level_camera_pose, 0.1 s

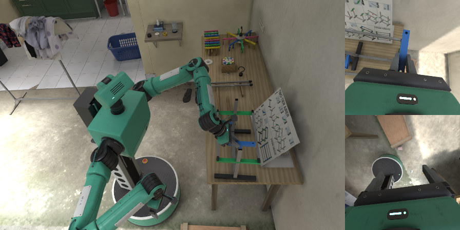R -180 1086 411, 0 100 0, -32 0 -95, 110. L 201 973 646, 64 77 -8, -12 0 -99, 19. Base. Camera 1340, -8 75 66, 99 11 0
R455771353500600500468500405110 L550743412564577492488500401019 B500500500

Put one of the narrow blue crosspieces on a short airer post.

L551744411564576491487499401000
